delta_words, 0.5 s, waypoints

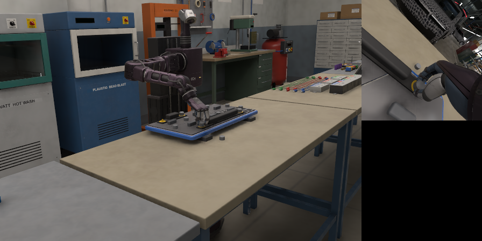R 79 406 1447, 0 100 0, 76 0 -65, 18, tips 13 24 105, 20 54 106, 6 55 106, -9 35 52, -18 34 47. Base. Camera 468, -1 26 97, 100 3 0

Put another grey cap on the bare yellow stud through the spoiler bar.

R right 0 open 10t500494500i500505500m500506500r500499501l500500500 B500500500
